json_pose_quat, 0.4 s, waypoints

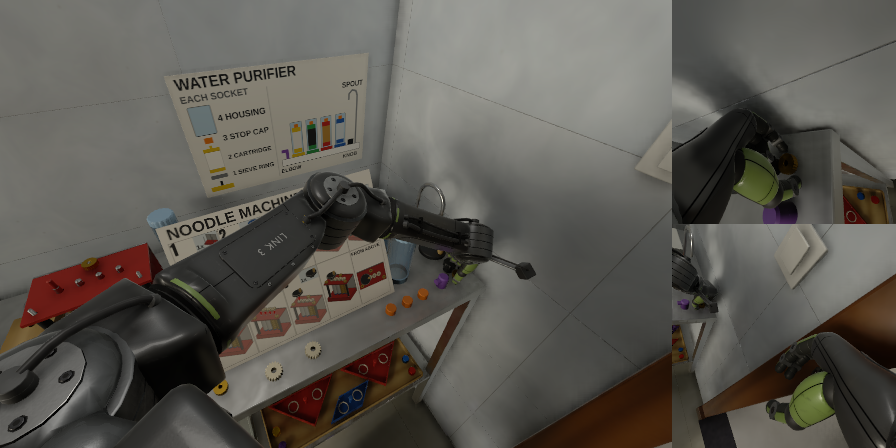R 423 -261 1181, 0 0 -100, 98 18 0, 34, tips 15 22 125, 24 72 126, 7 71 125, -10 40 66, -22 39 59. L 651 45 835, 0 8 -100, -100 -1 0, 20, tips 15 -23 124, 15 -72 125, 6 -44 74, -10 -40 66, -21 -39 59. Base. Head 34 41. Camera 92 44 1409, 63 42 -66, 55 -83 0
{"right": {"position": [0.423, -0.261, 1.181], "rotation": [0.000, 0.642, 0.767, -0.001], "gripper": 0.034, "thumb": [0.015, 0.022, 0.125], "index": [0.024, 0.072, 0.126], "middle": [0.007, 0.071, 0.125], "ring": [-0.010, 0.040, 0.066], "little": [-0.022, 0.039, 0.059]}, "left": {"position": [0.651, 0.045, 0.835], "rotation": [0.029, -0.710, 0.703, 0.026], "gripper": 0.020, "thumb": [0.015, -0.023, 0.124], "index": [0.015, -0.072, 0.125], "middle": [0.006, -0.044, 0.074], "ring": [-0.010, -0.040, 0.066], "little": [-0.021, -0.039, 0.059]}, "base": [0.000, 0.000, 0.000], "head": [0.586, 0.720]}

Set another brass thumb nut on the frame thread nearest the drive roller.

{"right": {"position": [0.423, -0.260, 1.181], "rotation": [0.001, 0.644, 0.765, 0.001], "thumb": [0.016, 0.022, 0.124], "middle": [0.006, 0.072, 0.125], "little": [-0.021, 0.039, 0.060]}, "left": {"position": [0.648, 0.045, 0.835], "rotation": [0.032, -0.714, 0.699, 0.025], "gripper": 0.021, "thumb": [0.015, -0.022, 0.125], "index": [0.015, -0.071, 0.125], "middle": [0.006, -0.044, 0.075], "little": [-0.021, -0.040, 0.059]}, "head": [0.584, 0.720]}
